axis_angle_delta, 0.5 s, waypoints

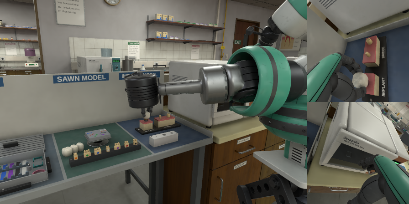R 392 -31 333, 0 0 -100, 100 0 0, 96, tips 15 -12 123, 21 106 124, 4 106 125, -13 107 122, -28 104 102. L 524 444 96, 0 -1 -100, -83 56 0, 31, tips 15 -24 124, 24 -69 126, 6 -71 125, -10 -43 56, -22 -41 51. Base. Camera -468 551 411, 96 -14 -24, -14 -99 2

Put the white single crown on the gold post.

right position: 0.0 0.0 0.0
left position: -0.1 0.0 0.6; rotation: 0.57 0.81 -0.12 0.1; gripper: 3.8; thumb: 0.0 0.4 0.0; index: 0.0 -0.3 0.0; middle: 0.0 -0.3 0.0; ring: 0.0 0.0 0.0; little: 0.0 0.0 0.0
base: 0.0 0.0 0.0
